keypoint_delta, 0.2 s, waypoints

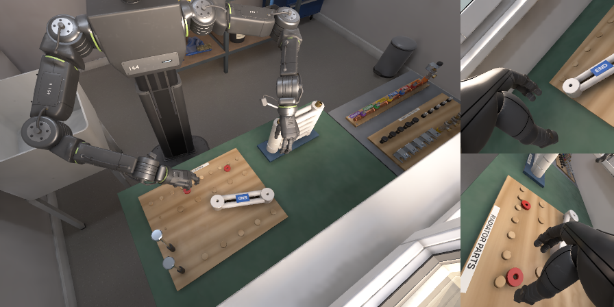R -156 790 369, 2 100 1, 98 -2 20, 65, tips 12 0 105, 20 78 105, 5 78 105, -8 33 56, -17 33 50. L 196 655 468, -8 100 -3, -25 1 97, 55, tips 12 -6 105, 20 -73 105, 6 -73 105, -8 -34 55, -18 -33 50. Base. Camera 1642, 2 84 54, 100 -2 0

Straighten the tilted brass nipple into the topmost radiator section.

R500500500495500499504500501t500500500i500500500m500500500r500500500l500500500 L549476550491498491493498501t500500500i500500500m500500500r500500500l500500500 B500500500
